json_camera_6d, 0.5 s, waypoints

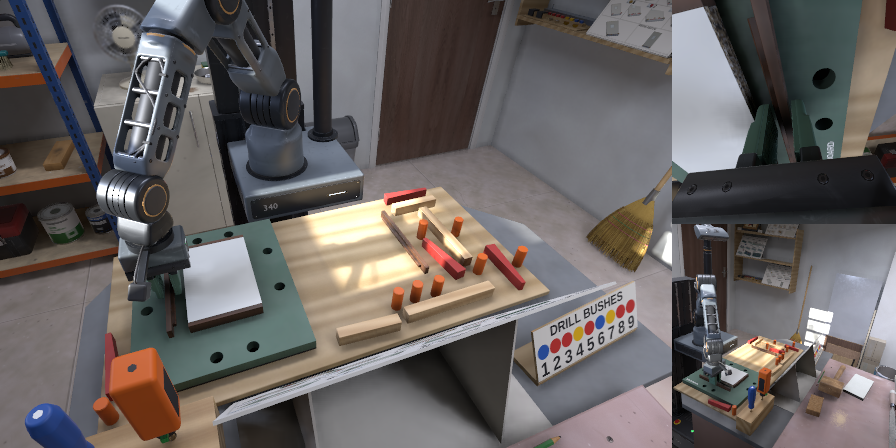R -294 106 676, -2 78 63, -94 21 -28, 18. Base. Camera 1420, 1 -78 -63
{"arm": {"position": [-0.294, 0.106, 0.676], "rotation": [0.350, 0.594, -0.724, -0.937, 0.207, -0.283], "gripper": 0.018}, "base": [0.000, 0.000, 0.000]}

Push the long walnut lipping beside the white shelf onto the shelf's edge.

{"arm": {"position": [-0.319, 0.107, 0.663], "rotation": [0.350, 0.592, -0.726, -0.937, 0.213, -0.278], "gripper": 0.018}, "base": [0.000, 0.000, 0.000]}
